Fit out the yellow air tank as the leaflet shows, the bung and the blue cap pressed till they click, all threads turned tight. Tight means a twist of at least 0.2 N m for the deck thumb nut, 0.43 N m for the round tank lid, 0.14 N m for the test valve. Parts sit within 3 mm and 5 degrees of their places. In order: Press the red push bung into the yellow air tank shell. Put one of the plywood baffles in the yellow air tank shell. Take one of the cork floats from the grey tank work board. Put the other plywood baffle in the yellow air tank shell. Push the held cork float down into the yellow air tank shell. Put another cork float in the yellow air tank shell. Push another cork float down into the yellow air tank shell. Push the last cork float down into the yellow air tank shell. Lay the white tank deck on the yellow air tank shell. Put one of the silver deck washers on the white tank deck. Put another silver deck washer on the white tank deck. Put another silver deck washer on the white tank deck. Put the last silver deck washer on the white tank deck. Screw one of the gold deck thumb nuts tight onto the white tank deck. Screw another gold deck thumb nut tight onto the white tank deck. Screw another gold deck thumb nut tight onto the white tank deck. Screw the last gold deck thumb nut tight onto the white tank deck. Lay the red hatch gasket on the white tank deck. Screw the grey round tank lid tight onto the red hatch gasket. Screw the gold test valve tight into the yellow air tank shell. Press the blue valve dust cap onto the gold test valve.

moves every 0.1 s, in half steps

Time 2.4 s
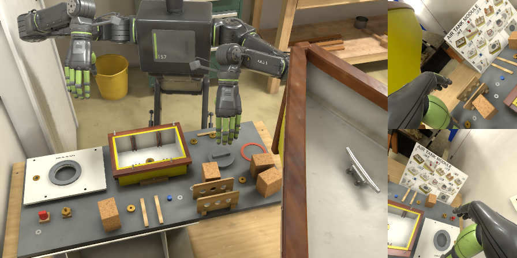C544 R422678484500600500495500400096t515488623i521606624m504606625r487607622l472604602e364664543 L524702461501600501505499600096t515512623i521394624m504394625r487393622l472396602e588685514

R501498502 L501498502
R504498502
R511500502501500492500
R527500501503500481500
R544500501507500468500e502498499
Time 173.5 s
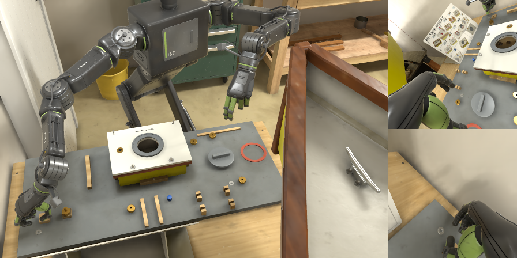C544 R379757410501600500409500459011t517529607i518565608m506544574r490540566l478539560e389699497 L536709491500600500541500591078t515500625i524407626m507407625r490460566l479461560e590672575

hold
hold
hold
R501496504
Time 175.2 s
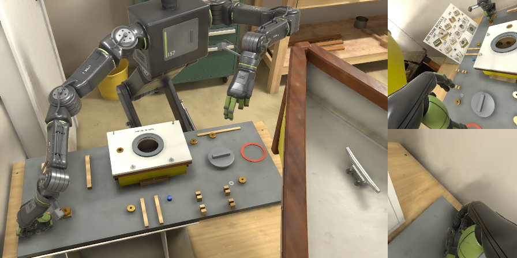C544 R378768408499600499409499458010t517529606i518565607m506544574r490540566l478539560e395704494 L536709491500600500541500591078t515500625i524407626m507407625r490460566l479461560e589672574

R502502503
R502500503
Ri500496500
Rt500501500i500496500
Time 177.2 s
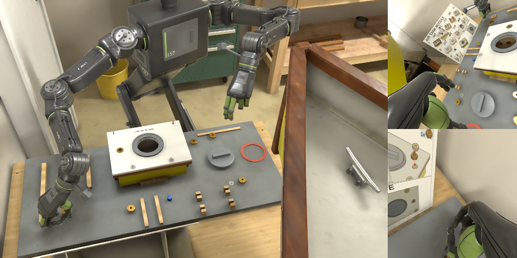C544 R399757412499600499422499438005t518533606i518560607m506545564r490542558l478541552e388700498 L536709491500600500541500591078t515500625i524407626m507407625r490460566l479461560e590672575

R608462522502456499500
R608462522499456498500
R609462524499458498500
R608462525502458499500
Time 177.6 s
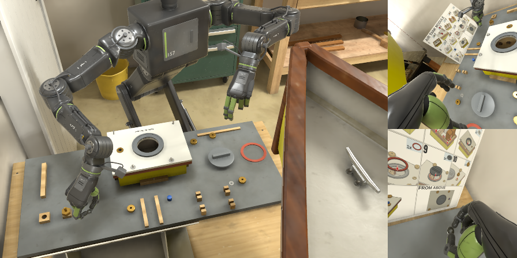C544 R423750416499600499445499416005t518533606i518560607m506545564r490542558l478541552e388699497 L536709491500600500541500591078t515500625i524407626m507407625r490460566l479461560e590672575

R607462531502456499500i500497499e514494488
R603462540500456500500t500501499i500498500m500500502l500499501
R598462549500458500500r500500501l501499502
R594464559500458500500m500499503r500500502
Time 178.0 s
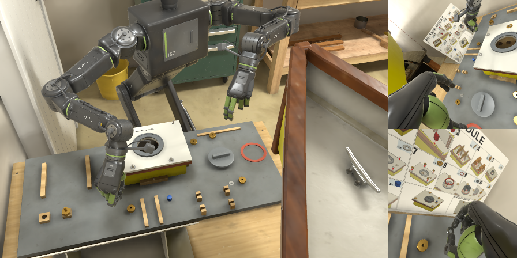C544 R445742424499600500475499403005t518533606i518560608m506545566r490542558l478540553e391698495 L536709491500600500541500591078t515500625i524407626m507407625r490460566l479461560e589672574

R593464564502456499500t500502499i501497499
R590464566502456499500
R588464568500458500500t500503499i501496498
R588464568500458500500m500500499
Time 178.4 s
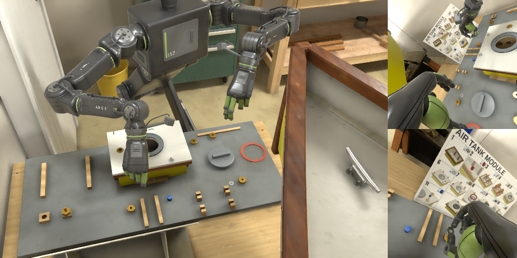C544 R465735438499600500507500400004t518533606i519560608m506544568r490542560l479540554e394698493 L536709491500600500541500591078t515500625i524407626m507407625r490460566l479461560e589672574

R588464568502456499500i500496498r500500499e531496481
R587466566502458499500
R582468562500460500500
R573472556500466500500l500500499
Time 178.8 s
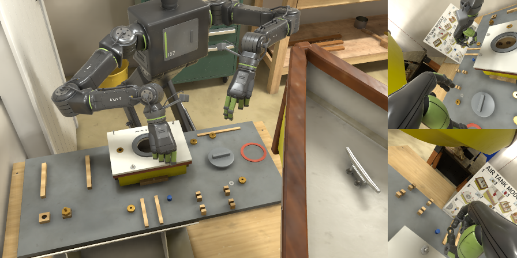C544 R484728451499600500538500408004t518533606i518560608m506544567r490542559l479540554e402698489 L536709491500600500541500591078t515500625i524407626m507407625r490460566l479461560e589672574

R558476545500476500500t500502499i501497499l500501500
R544482535502486499500m500500501r500500501l500500501
R529486524
hold
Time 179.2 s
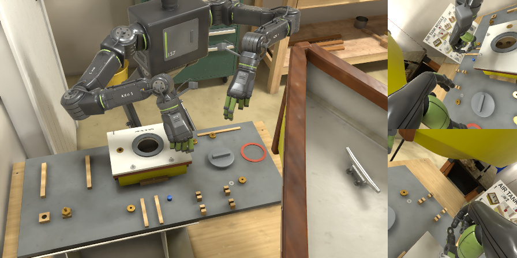C544 R494724459500600500549500413004t518533606i519560608m506544567r490542560l479540554e409699486 L536709491500600500541500591078t515500625i524407626m507407625r490460566l479461560e589672574

R503496505
hold
hold
B499501497
R500498503 B497503486
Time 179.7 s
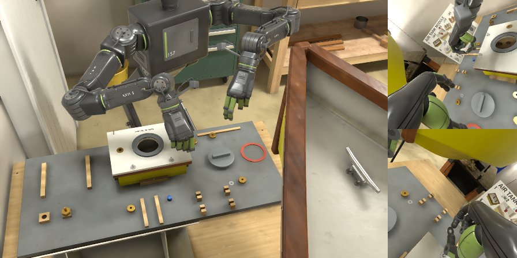C544 R494724459500600500549501413004t518533606i519560608m506544567r490542560l478540555e409699486 L536709491500600500541500591078t515500625i524407626m507407625r490460566l479461560e589672574

B494506472
B490509457
B488512446
B486514437
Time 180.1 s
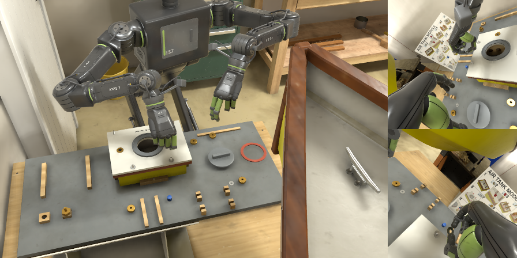C544 R478724463500600500538501407004t518533606i519560608m506544567r490542560l478540555e397699500 L524709490500600500552500586078t515500625i524407626m507407625r490460566l479461560e587672566

B485515431
B484516427
B485515429
B485514433
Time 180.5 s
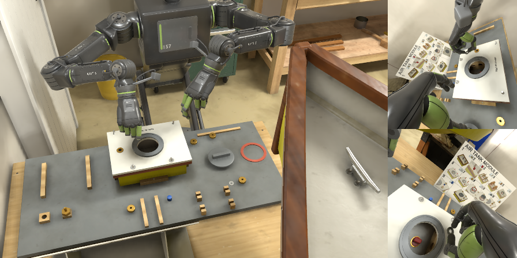C544 R451724475500600500517500402004t518533606i519560608m506544567r490542560l478540555e380699528 L502709492500600500569500573078t515500625i524407626m507407625r490460566l479461560e580672553

R501498502498500501500 B487513440
R501498502 B489511450
B492508463
B495505477
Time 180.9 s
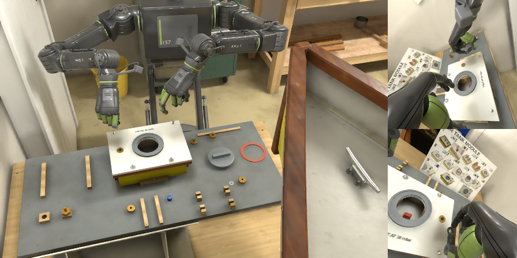C544 R434724487500600500502500400004t518533606i519560608m506544567r490542560l478540555e372699550 L487709496500600500579500561078t515500625i524407626m507407625r490460566l479461560e572672544

B498502491
hold
hold
hold
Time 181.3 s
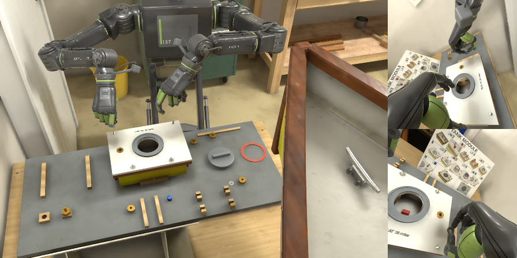C544 R432725488500600500500500400004t518533606i519560608m506544567r490542560l478540555e371699553 L485709496500600500580500560078t515500625i524407626m507407625r490460566l479461560e572672543

hold
R501510504500506500500
R500526503500514500500
R498534501500526500500
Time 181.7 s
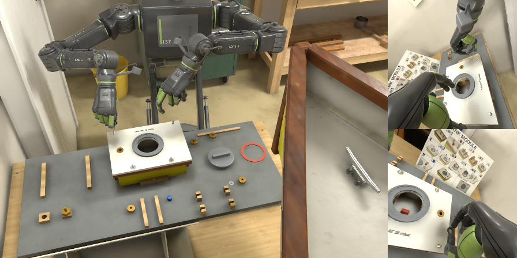C544 R432727489500600500496500400004t518533606i519560608m506544567r490542560l478540555e371700553 L485709496500600500580500560078t515500625i524407626m507407625r490460566l479461560e572672543

R498528501500534500500
R500524503500530500500
R500520503500522500500
R498522504500512500500
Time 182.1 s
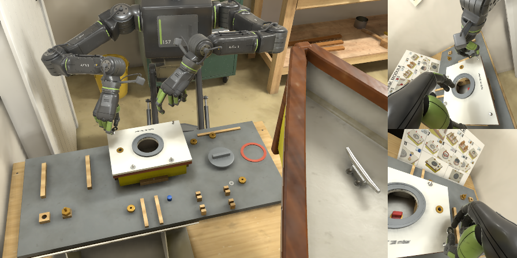C544 R431733488500600500474500403004t518533606i519560608m506544567r490542560l478540555e374703551 L485709496500600500580500560078t515500625i524407626m507407625r490460566l479461560e572672543

R500522503
R500514503
hold
R502498503
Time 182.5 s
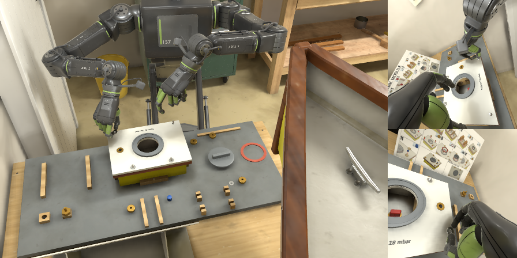C544 R431737489500600500473500404004t518533606i519560608m506544567r490542560l478540555e374705551 L485709496500600500580500560078t515500625i524407626m507407625r490460566l479461560e572672543

hold
hold
R498500511
R494502519
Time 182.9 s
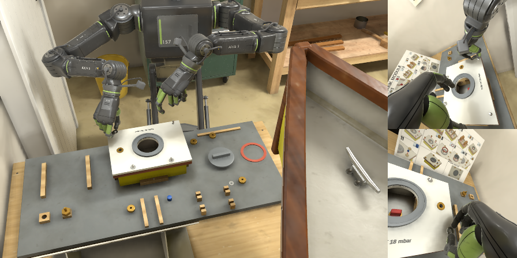C544 R431737489500600500473500404004t518533606i519560608m506544567r490542560l478540555e373705552 L485709496500600500580500560078t515500625i524407626m507407625r490460566l479461560e572672543

R490502521
R492504520
R496506515
R499506508
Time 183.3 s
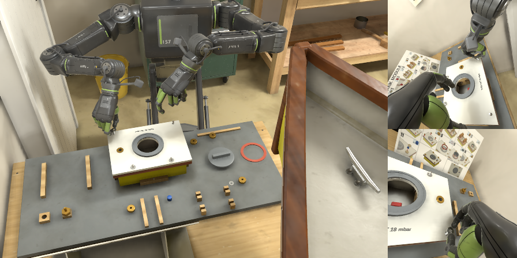C544 R429739493500600500473500404004t518533606i519560608m506544567r490542560l478540555e370705555 L485709496500600500580500560078t515500625i524407626m507407625r490460566l479461560e572672543

R501506504
R501506502
R501506502
R502504503
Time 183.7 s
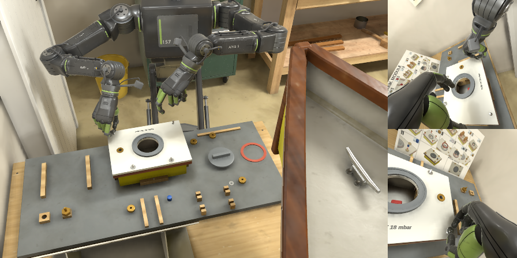C544 R429740493500600500473500404004t518533606i519560608m506544567r490542560l478540555e370705556 L485709496500600500580500560078t515500625i524407626m507407625r490460566l479461560e572672543

hold
hold
R503502500497500500500
R503508500
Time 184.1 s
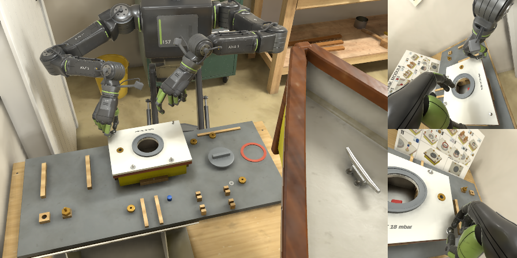C544 R429741493500600500473500404004t517533606i519560608m506544567r490542560l478540555e370706556 L485709496500600500580500560078t515500625i524407626m507407625r490460566l479461560e572672543

R502510503
R502508503
Rt500501500i500499500
Rt500499500i500501500
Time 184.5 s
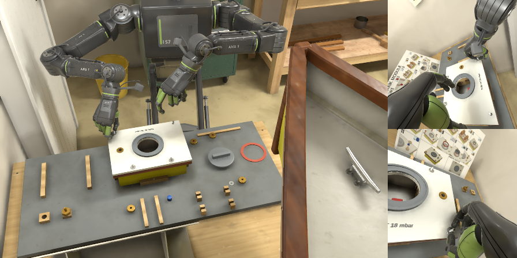C544 R429743493500600499473499404004t517533607i519560608m506544567r490542560l478540555e370706556 L485709496500600500580500560078t515500625i524407626m507407625r490460566l479461560e572672543

R501498502t500496501i500503500
Rt500495500i500505500
Rt500497500
hold
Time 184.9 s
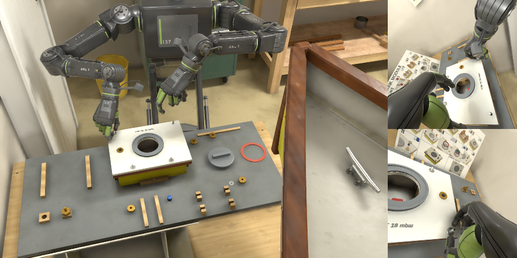C544 R429743493500600499473499404011t517528607i519564608m506544567r490542560l478540555e370706556 L485709496500600500580500560078t515500625i524407626m507407625r490460566l479461560e572672543

hold
R501496502i499501500
R501486502
R501472502i499501500m500500501r500500501
R504464502m500500504r500499503l500500502
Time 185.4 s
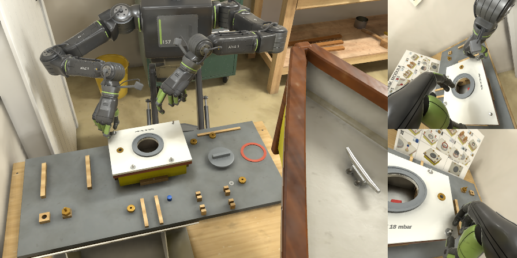C544 R428741493500600499473499404011t517528607i518565608m506544568r490542560l478540555e370706556 L485709496500600500580500560078t515500625i524407626m507407625r490460566l479461560e572672543

R502466503m500500505r500498503
R502478503i500499500m500500504r500499503
Rm500500503r500500502l500500502
Rr500500502
Rr500500502
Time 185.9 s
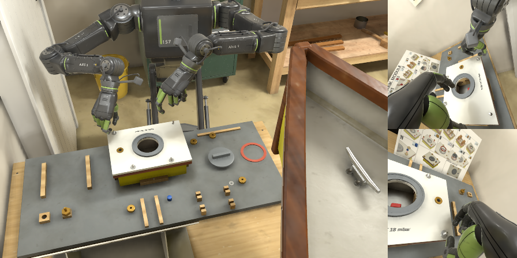C544 R429736493500600499473499404011t517528607i517565608m506543574r490540565l478540558e370704555 L485709496500600500580500560078t515500625i524407626m507407625r490460566l479461560e572672543

R501496502t500501500l500500501
Lt500501500i499498500m499506499
Rl501499501 Lt500505500i496494500m498526491
Rl501499501 Lt500509499i493490499m498540474
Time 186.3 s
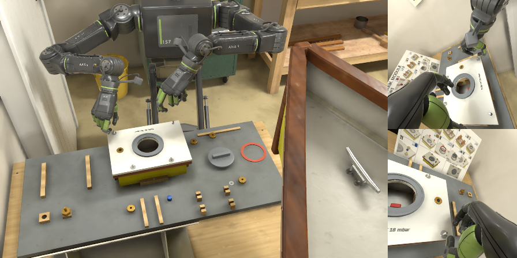C544 R429736493500600499473499404010t517529607i517565608m506543574r490540566l479540559e370704555 L485709496500600500580500560074t515503625i521402626m505426619r490460566l479461560e572672543

Lt500510499i493491498m500538460
Lt500507498i495495498m503522462
Lt500504499
Lt500501500m500502491
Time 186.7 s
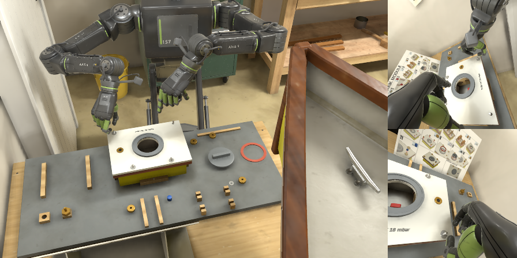C544 R429736493500600499473499404010t517529607i517565608m506543574r490540566l479539559e370704555 L485709496500600500580500560070t515512623i515398625m506457576r490460566l479461560e572672543

Lm500500497
hold
R502496499500502500500 L504502499500498500500t500495501i500505500
R495488486501506502500e505490489 L519516489500492500500t500485501i500511500
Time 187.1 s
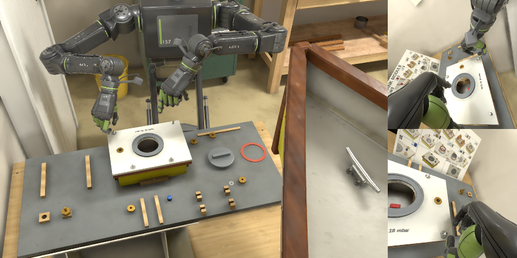C544 R428736493500600499472499404010t517529607i517565608m506543574r490540566l479539559e370704555 L485710496500600500579500561064t515509624i515403626m506456575r490460566l479461560e572672543

R486476469501512502500 L540532477500482500500t500485500
R480464453500524500500 L561548462500468500500t500488495i500505497
R477460446500534500500 L575562450498454501500t500489489i500509487
R479462449500532500500 L582570446498446501500t501489484i501512483
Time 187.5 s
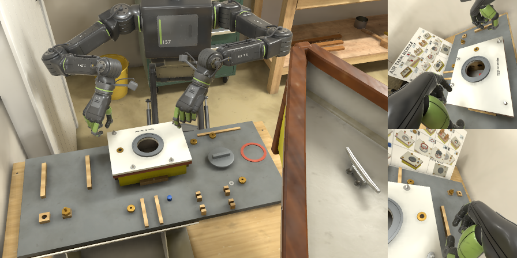C544 R424729482500600500454500411010t517529607i517565608m506543574r490540566l479539559e375701549 L499722486500600500560500580038t516490616i515418618m506456575r490460566l479461560e578677545

R482468457500526500500 L584570446498444501500t501489488i501510486
R483474465500516500500 L583568447500446500500t501488493i501509494
R485476471498508501500 L582570446500446500500t500490498i501510499e506524501
R491486484 L582570446498446501500t500495499i500501499
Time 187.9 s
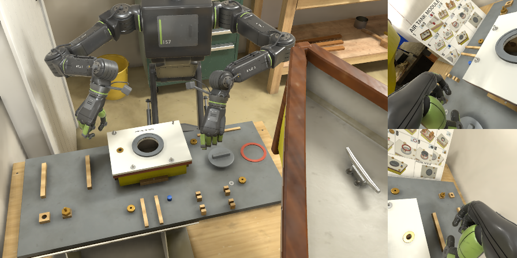C544 R420724474500600500445500417010t517529607i517565608m506543574r490540566l479539559e379699544 L517738474500600501522499598018t517476607i517430608m506456575r490460566l479461560e582683547

L582568446497446500500t500498498i500502498m500500498r500499499l500500499
R502498503500500500500 L578566448499448498500t501496500i501505500m500500499r500499500l501500500
L572560453500452500500t501499500i501504501
L559550462498462501500t500498501i500504501m500500501r500500501l500500501
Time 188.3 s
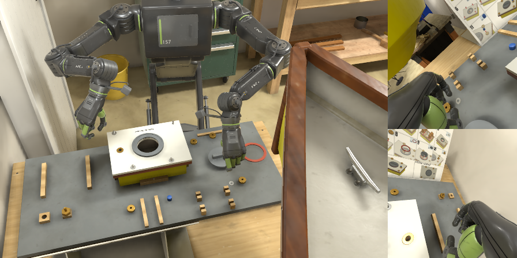C544 R420724474500600500445500417010t517529607i517565608m506543574r490540566l479539559e380699544 L533752463499600501485499599014t517473606i518433608m506456574r490459566l479461559e580690546

L542534473497474500500t500500499i500501500
L529522482499486498500t500498499i501505498m500500499r500500499l500500499
L519516489t500498500i500501500m500500501r499500500l501500500
L511508495t500498500i500503499m500500499r500500499l500500499
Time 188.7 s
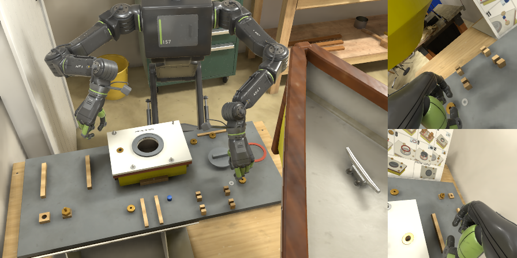C544 R420724474500600500445500417010t517529607i517565608m506543574r490540566l479539559e380699544 L539758459500600500476500597010t517471606i518436607m506456574r490460566l479461559e578694545

Lt500500501i499499501m500500501r500500501l500500501
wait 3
Ll500500499
hold
L498498501
hold
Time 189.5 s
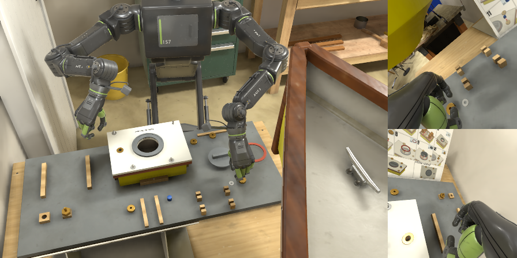C544 R420724474500600500445500417010t517529607i517565608m506543574r490540566l479539559e380699544 L539758459500600500476500597011t517471607i517435608m506456574r490459567l478461559e577694545

hold
hold
L496514498e488504494
L493530493e479512490
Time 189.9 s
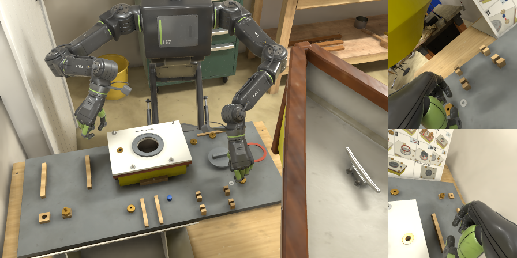C544 R420724474500600500445500417010t517529607i517565608m506543574r490540566l479539559e380699544 L538760458500600500476500597011t517471607i517435608m506456574r490459567l478461559e577694544

L494538492
L495536493498498501500
L499532498
L498522501
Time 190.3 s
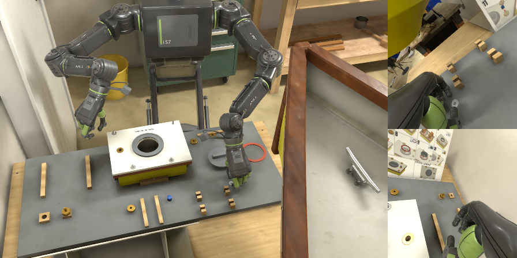C544 R420724474500600500445500417010t517529607i517565608m506543574r490540566l479539559e380699544 L537768457500600500475500597011t517471607i517435608m506456574r490459567l478461559e573699543

L501514502
L501510502
hold
hold
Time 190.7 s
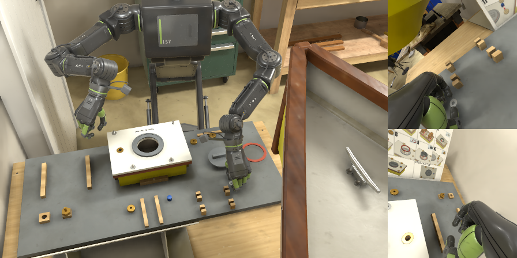C544 R420724474500600500445500417010t517529607i517565608m506543574r490540566l479539559e380699544 L537769457500600500475500597010t517471606i518436608m506456574r490459567l478461559e572700543

Li500499500
hold
Lt501495500i501504500
hold
L502502503i500504500
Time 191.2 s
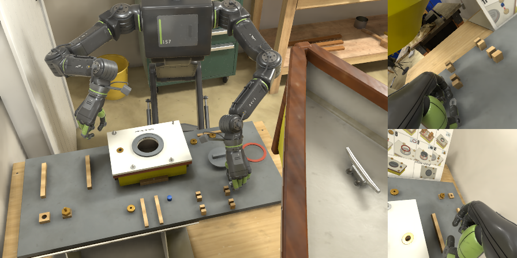C544 R420724474500600500445500417010t517529607i517565608m506543574r490540566l479539559e380699544 L537769456500600500475500597005t518468606i518439607m506456574r490459567l478461559e572700543

L501500504i500504501
Lt500502500i499500500r500500499
Lt500500499i500502499m500500498r500500498l501500499
Lt500499498i501503498m500500497r500500497l501500497
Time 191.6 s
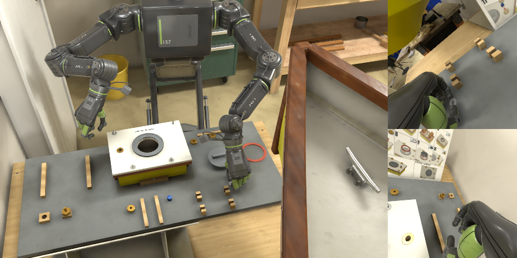C544 R420724474500600500445500417010t517529607i517565608m506543574r490540566l479539559e380699544 L537769456500600500475500597005t518468606i518439607m506456573r490459565l479461559e572700543

Lt500497499i501504499m500500497r500500497
Lm500500497r500500497l501500497
Lm500500497r500500497
Lm500500497r500500497l500500498
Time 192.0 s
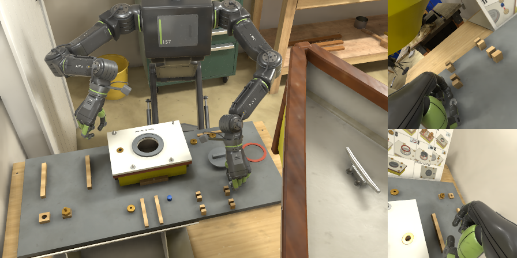C544 R420724474500600500445500417010t517529607i517565608m506543574r490540566l479539559e380699544 L537769457500600500475500597005t518468606i519440608m506456569r490460561l479461555e572700543

L501498504m500500497r500500497l500499498
L499488506
L495474511m500500497r500499498l500499499
L486456525
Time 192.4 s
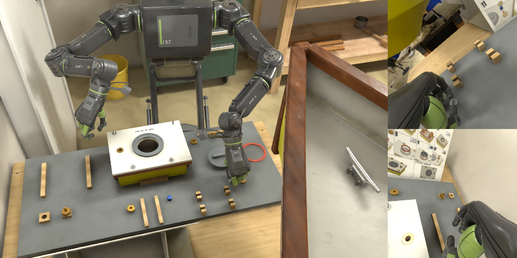C544 R420724474500600500445500417010t517529607i517565608m506543574r490540566l479539559e380699544 L536766458500600500475500597005t518468606i519440608m506456566r491459559l479460553e573699543

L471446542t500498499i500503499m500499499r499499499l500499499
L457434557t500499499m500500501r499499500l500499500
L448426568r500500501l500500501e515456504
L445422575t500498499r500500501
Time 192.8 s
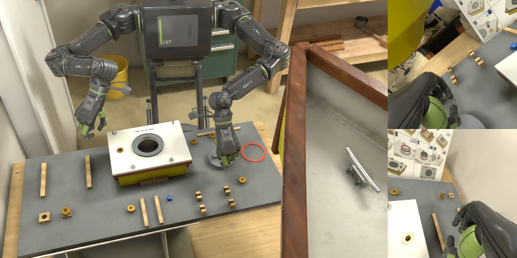C544 R420724474500600500445500417010t517529607i517565608m506543574r490540566l479539559e380699544 L527752470500600499475501597005t518468606i518440608m506456566r490459559l478459553e578692545

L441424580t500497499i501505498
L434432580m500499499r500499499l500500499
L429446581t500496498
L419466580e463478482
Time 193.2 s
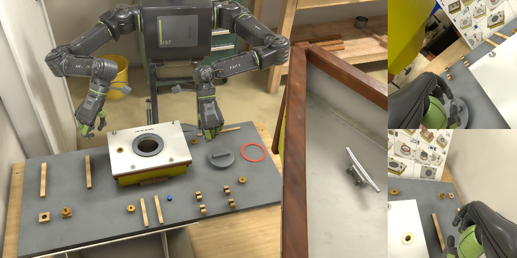C544 R420724474500600500445500417010t517529607i517565608m506543574r490540566l479539559e380699544 L512738487500600499475501597005t518468607i518440608m506455565r490458558l478459553e577684544

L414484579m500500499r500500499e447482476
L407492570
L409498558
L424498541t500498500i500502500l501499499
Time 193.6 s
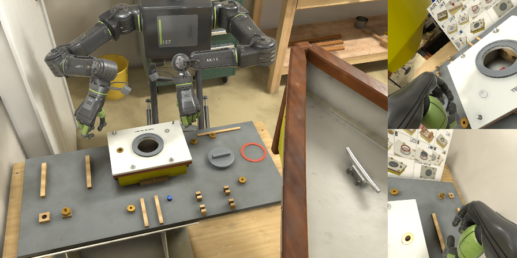C544 R420724474500600500445500417010t517529607i517565608m506543574r490540566l479539559e380699544 L492737501500600499476501597000t518464605i519445606m506455564r490458558l478459553e564682539

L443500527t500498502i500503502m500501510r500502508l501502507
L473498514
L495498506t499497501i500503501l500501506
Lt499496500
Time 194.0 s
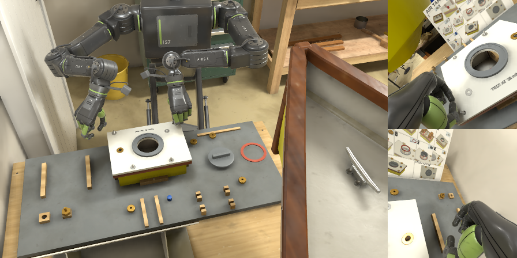C544 R420724474500600500445500417010t517529607i517565608m506543574r490540566l479539559e380699544 L487737503500600500475500597000t517461607i519447608m507457574r490460566l479461559e557683537

L499500498t500507500i499490500
L484504487t500511501i498487499
L471508479i499490499
L470516477t500504500
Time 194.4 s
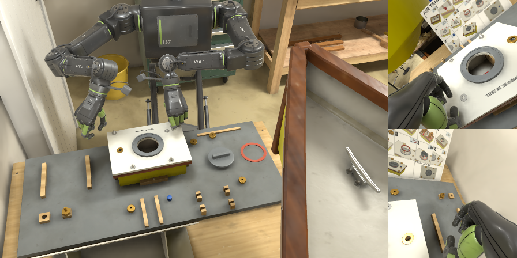C544 R420724474500600500445500417010t517529607i517565608m506543574r490540566l479539559e380699544 L482739500500600500475500597010t517471607i518436607m507456574r490460566l479461560e553684536

L475522481500502500500i500499500
L488522489
L498518497
L501512502
